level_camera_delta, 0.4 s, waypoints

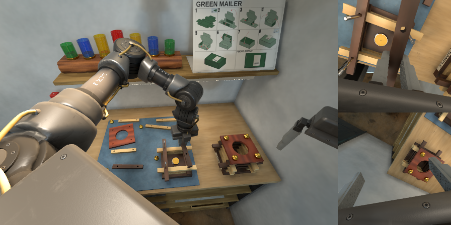R 319 296 137, 0 100 0, -73 0 68, 110. L 66 578 360, 1 100 1, 98 -1 21, 19. Base. Head 32 46. Camera 764, 0 72 70, 100 0 0

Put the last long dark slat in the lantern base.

R500500500 L521500487498514500492 B500500500
